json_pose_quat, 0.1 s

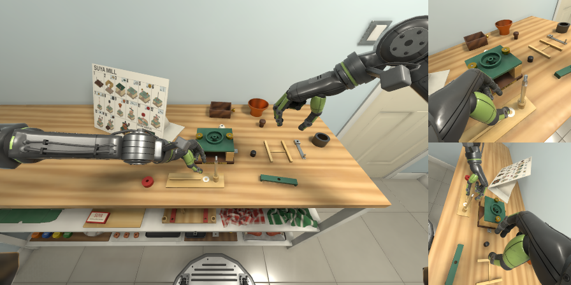R 427 -211 243, 0 1 -100, 43 90 1, 40, tips 15 19 124, 24 74 125, 7 75 125, -10 41 66, -21 39 59. L 403 43 82, -12 -45 -88, -97 25 0, 15, tips 15 -26 125, 15 -68 125, 6 -44 75, -10 -40 66, -22 -39 60. Base. Head 0 46. Camera 103 0 500, 70 0 -72, 0 -100 0
{"right": {"position": [0.427, -0.211, 0.243], "rotation": [0.001, -0.221, -0.975, -0.004], "gripper": 0.040, "thumb": [0.015, 0.019, 0.124], "index": [0.024, 0.074, 0.125], "middle": [0.007, 0.075, 0.125], "ring": [-0.010, 0.041, 0.066], "little": [-0.021, 0.039, 0.059]}, "left": {"position": [0.403, 0.043, 0.082], "rotation": [0.191, 0.596, -0.767, 0.146], "gripper": 0.015, "thumb": [0.015, -0.026, 0.125], "index": [0.015, -0.068, 0.125], "middle": [0.006, -0.044, 0.075], "ring": [-0.010, -0.040, 0.066], "little": [-0.022, -0.039, 0.060]}, "base": [0.000, 0.000, 0.000], "head": [0.001, 0.798]}

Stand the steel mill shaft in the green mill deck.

{"right": {"position": [0.427, -0.212, 0.243], "thumb": [0.015, 0.020, 0.124], "index": [0.024, 0.075, 0.125], "ring": [-0.010, 0.041, 0.065], "little": [-0.022, 0.040, 0.059]}, "left": {"position": [0.401, 0.034, 0.077], "gripper": 0.016, "thumb": [0.015, -0.025, 0.125], "index": [0.015, -0.069, 0.126], "ring": [-0.010, -0.040, 0.067], "little": [-0.021, -0.039, 0.060]}, "head": [0.002, 0.798]}
